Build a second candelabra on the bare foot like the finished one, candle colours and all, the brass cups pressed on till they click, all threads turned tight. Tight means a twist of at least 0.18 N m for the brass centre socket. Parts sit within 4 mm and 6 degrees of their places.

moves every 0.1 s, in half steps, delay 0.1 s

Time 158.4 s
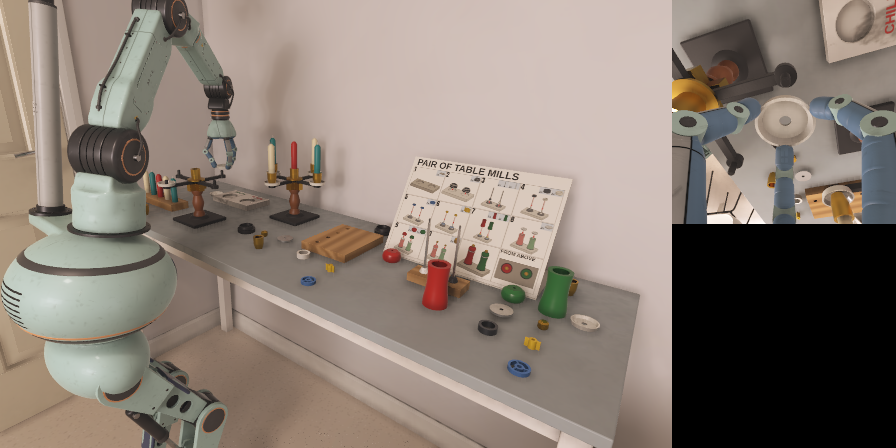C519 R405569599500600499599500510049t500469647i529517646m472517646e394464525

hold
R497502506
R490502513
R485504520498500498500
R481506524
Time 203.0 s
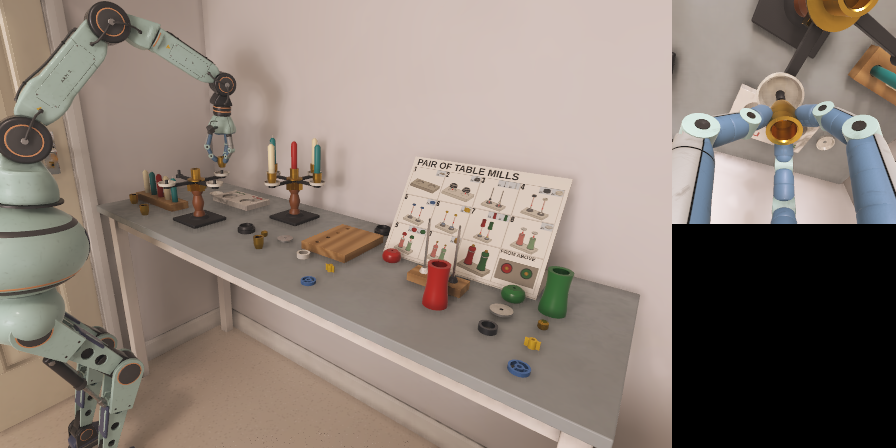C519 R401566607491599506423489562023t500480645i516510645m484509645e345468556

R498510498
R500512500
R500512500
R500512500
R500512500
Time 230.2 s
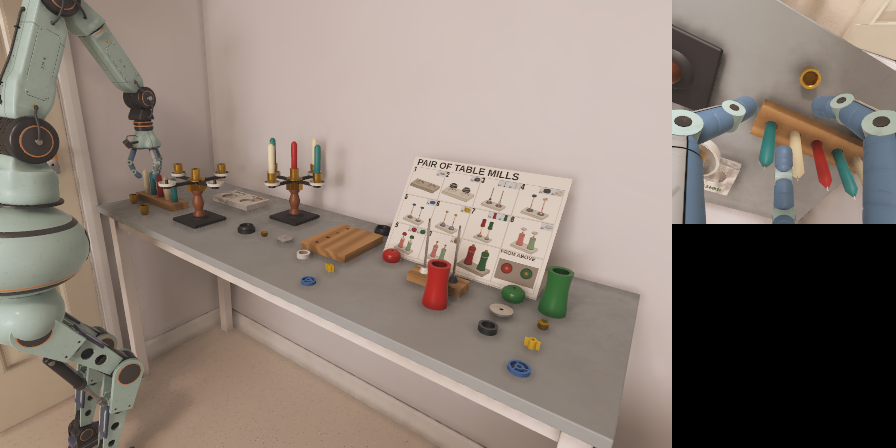C519 R339583598501600499426501567054t500465647i530518646m469518647e316452547

R461580507502504502500
R473556504502502500500
R484532502502502500500
R492514499
hold
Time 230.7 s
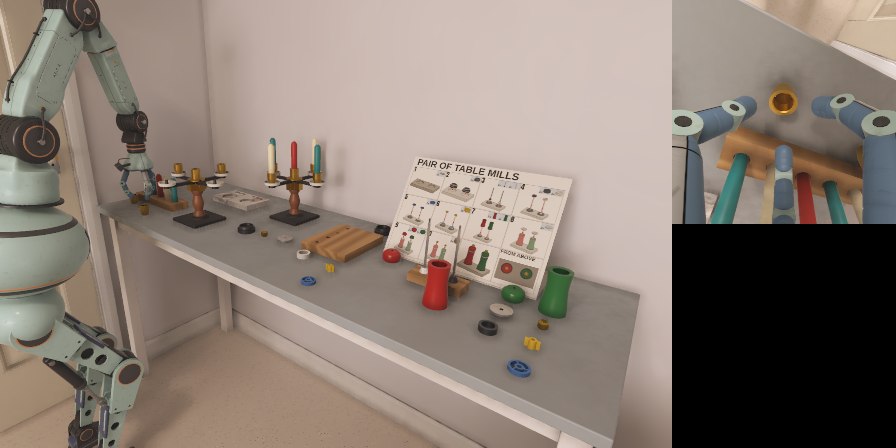C519 R331599600500600500428500570054t500465647i530518646m469518647e320459561

hold
hold
R502514498t500505500i496498500m505497500
R502528498
R500540498t500501500i499500500m502499499
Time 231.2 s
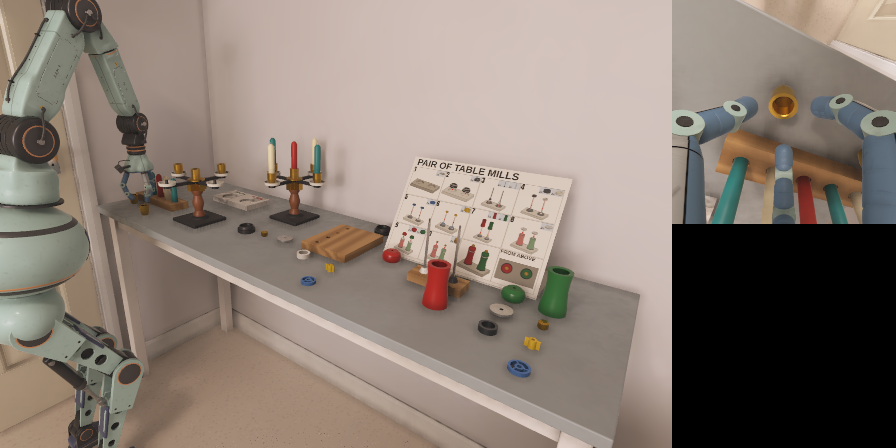C519 R332601599500600500428500570050t500468647i529517646m471516647e320460562

R500542498t500506498i492496498m508495497
R500534498t500501500i499499500m501500500
R500520500
R500510500
hold
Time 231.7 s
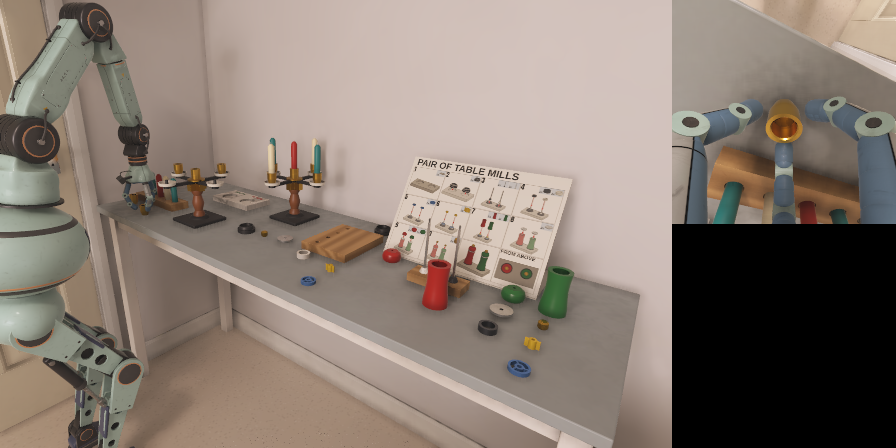C519 R332609599500600500428500570043t500471647i525515646m475515647e323466570

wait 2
Rt500505500i496498500m505497500
hold
Rt500505500i496498500m505497500
Rt500505500i496498500m505497500
Rt500505500i496498500m505497500
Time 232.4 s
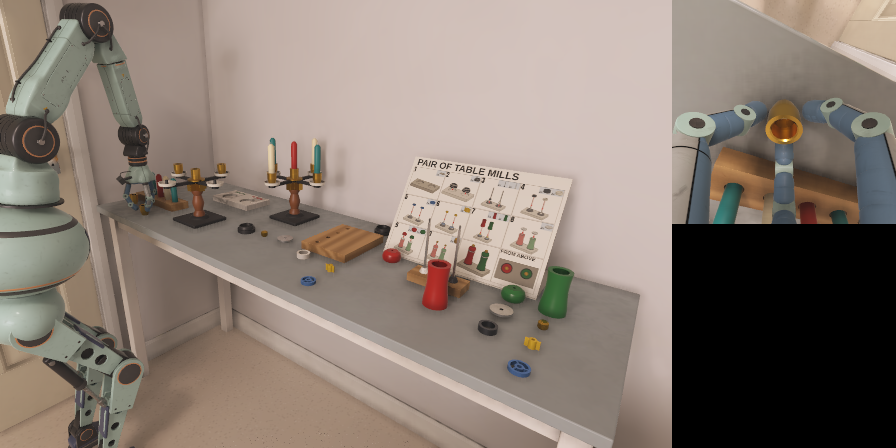C519 R332609599500600500428500570035t500475647i523513646m479512647e324466570

Rt500505500i496498500m505497500
Rt500500499i496498500m501499500
Rt500507497i492495496m510494495
Rt500522489i475485484m527484482
Rt500528485i469482477m533481475
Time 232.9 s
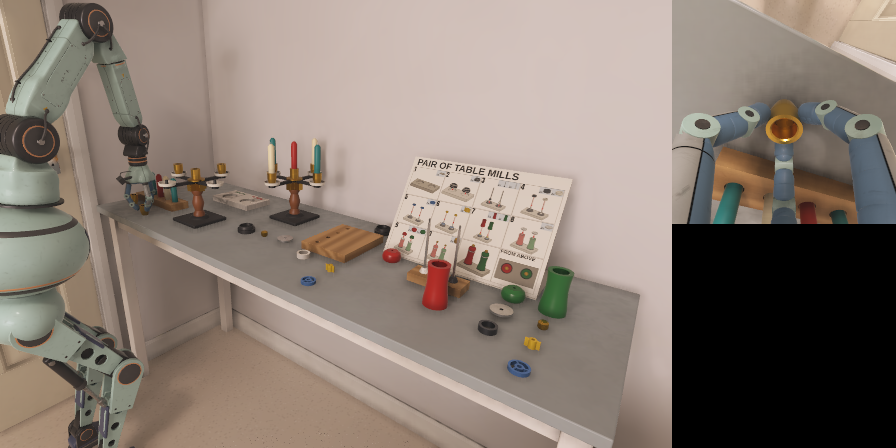C519 R332609599500600500428500570027t500478646i519511647m482510647e324466570

R500490500i470482479
R500472500
R505446495i471482480
R514418488
R529400476t500528483i468480475m535480472
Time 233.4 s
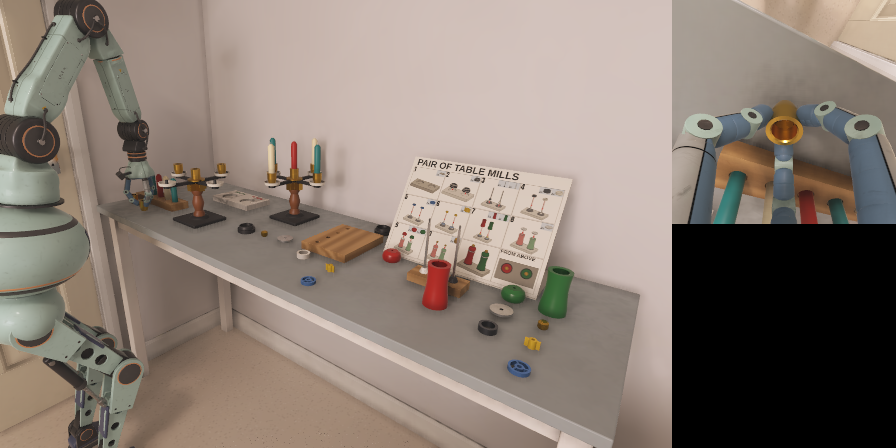C519 R332604599500600500428500570023t500481646i517511645m484509646e322462565

R546396460500502500500t500531480i465478471m538479467
R557400451498504500500t500534477i462476466m541477462
R562402446m540477462
R570410443498502500500
R581424438
